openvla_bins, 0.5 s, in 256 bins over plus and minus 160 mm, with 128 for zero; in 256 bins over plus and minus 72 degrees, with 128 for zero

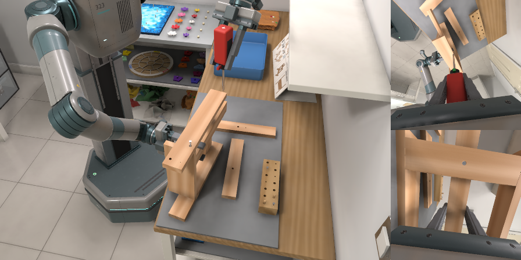R 20 74 1155, 91 28 -29, -1 -71 -71, 50. L 76 -198 995, -29 92 26, 79 39 -47, 42. Base. Camera 1818, -1 -71 -71

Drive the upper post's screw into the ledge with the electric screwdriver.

128 128 128 128 128 128 79 86 182 59 130 129 133 63 128 128 128
